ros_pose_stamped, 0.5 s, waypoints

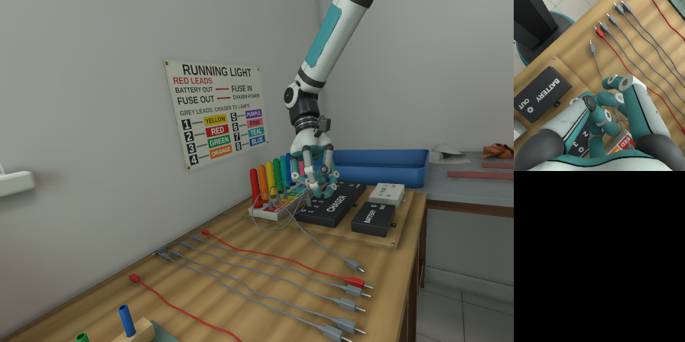R 520 -9 120, -31 43 -85, 93 -6 -37, 19, tips 0 29 99, 20 -6 147, 11 -8 118, 0 -11 116, -19 -6 146. Base. Camera 308 489 319, 59 -77 -24, -80 -58 -13
pose: {position: {x: 0.5202, y: -0.0090, z: 0.1200}, orientation: {x: -0.727, y: -0.629, z: -0.022, w: 0.274}}
gripper: {position: 0.0192}
thumb: {thumb_x: 0.0000, thumb_y: 0.0286, thumb_z: 0.0988}
index: {index_x: 0.0197, index_y: -0.0060, index_z: 0.1470}
middle: {middle_x: 0.0110, middle_y: -0.0082, middle_z: 0.1176}
ring: {ring_x: 0.0000, ring_y: -0.0106, ring_z: 0.1161}
little: {little_x: -0.0195, little_y: -0.0059, little_z: 0.1464}
base: {forward: 0.0000, left: 0.0000, turn_left: 0.000}

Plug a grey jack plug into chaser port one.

pose: {position: {x: 0.4560, y: 0.0542, z: 0.0579}, orientation: {x: -0.800, y: -0.476, z: 0.174, w: 0.320}}
gripper: {position: 0.0197}
thumb: {thumb_x: 0.0000, thumb_y: 0.0276, thumb_z: 0.1000}
index: {index_x: 0.0196, index_y: -0.0061, index_z: 0.1471}
middle: {middle_x: 0.0062, middle_y: -0.0091, middle_z: 0.1165}
ring: {ring_x: 0.0088, ring_y: -0.0119, ring_z: 0.1053}
little: {little_x: -0.0200, little_y: -0.0052, little_z: 0.1468}
base: {forward: 0.0001, left: -0.0004, turn_left: 0.000}
